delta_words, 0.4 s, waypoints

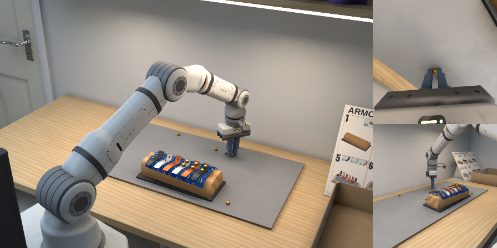R 178 870 1406, -1 100 0, -92 -1 -39, 11. Camera 896, 1 47 88, 100 -1 0

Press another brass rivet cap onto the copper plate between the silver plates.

R left 21 up 53 near 14 cw 5 close 11
